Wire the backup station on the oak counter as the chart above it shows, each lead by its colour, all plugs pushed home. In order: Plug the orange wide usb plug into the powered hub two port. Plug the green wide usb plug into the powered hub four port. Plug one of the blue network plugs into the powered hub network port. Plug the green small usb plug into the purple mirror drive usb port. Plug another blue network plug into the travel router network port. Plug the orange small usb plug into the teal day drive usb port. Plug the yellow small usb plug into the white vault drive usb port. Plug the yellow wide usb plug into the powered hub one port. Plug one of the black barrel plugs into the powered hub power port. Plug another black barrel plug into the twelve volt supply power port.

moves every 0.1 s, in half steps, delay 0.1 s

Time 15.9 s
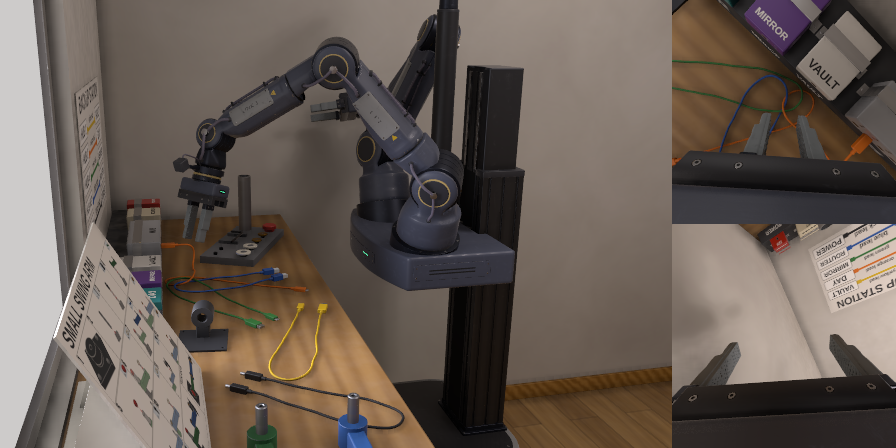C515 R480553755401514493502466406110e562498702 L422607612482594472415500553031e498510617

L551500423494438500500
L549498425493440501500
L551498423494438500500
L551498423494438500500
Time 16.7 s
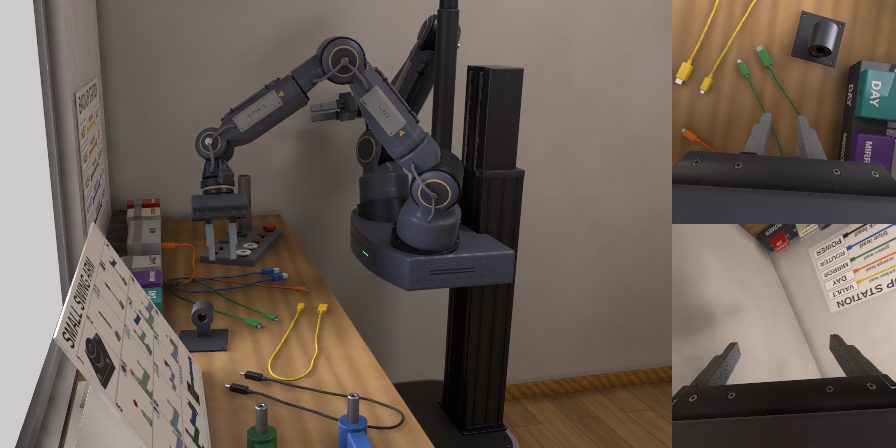C515 R480553755401514493502466406110e562498702 L442607581513592462406500467031e499509615

L551508423494444497500
L551518426496448496500
L535542448497458497500
L520564474499474499500e469538477
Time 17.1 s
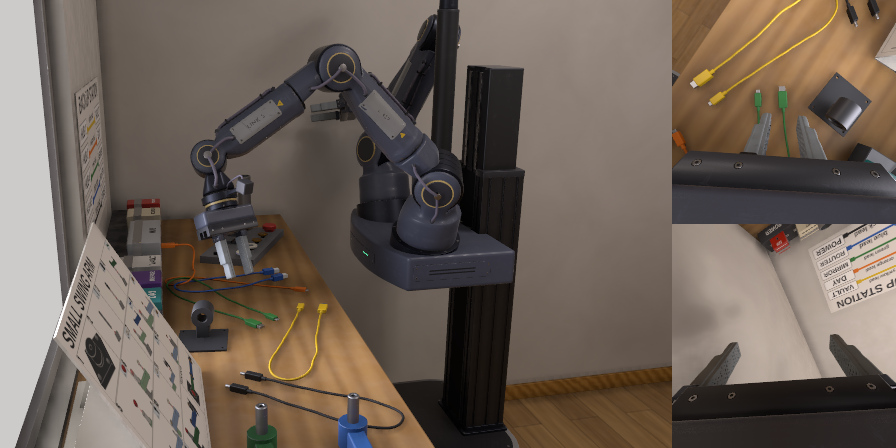C515 R480553755401514493502466406110e562498702 L453611564530590468427500432031e496513610

L513560490499486499500
L508540494
L504518499
hold
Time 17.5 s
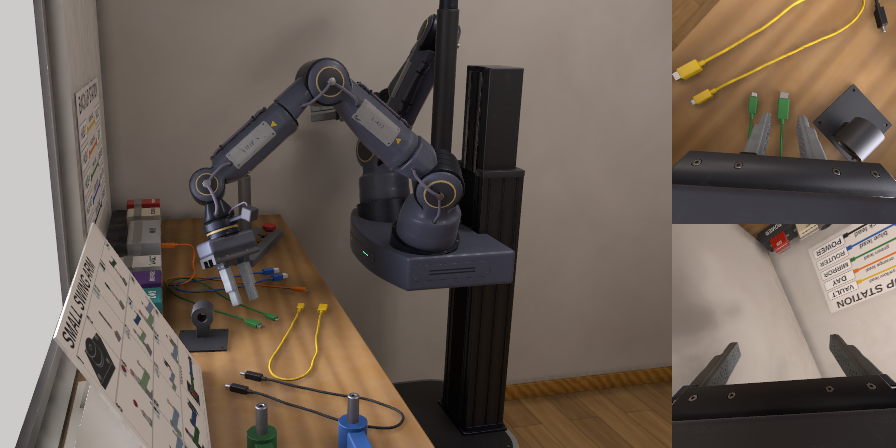C515 R480553755401514493502466406110e562498702 L455622562534589471434500425031e490520606

hold
hold
L506510497
L513522493501498501500
L516526490
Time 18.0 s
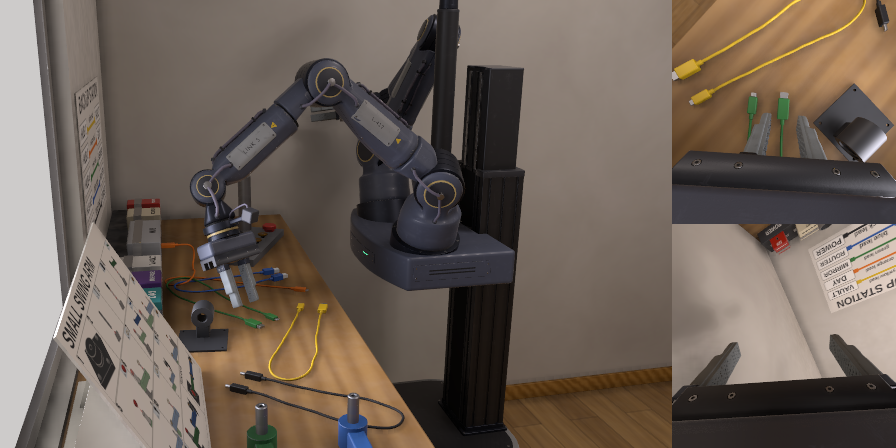C515 R480553755401514493502466406110e562498702 L456624561533590471434500425031e490521606

L513524490
L510522493499500501500
L508518497
L506514497
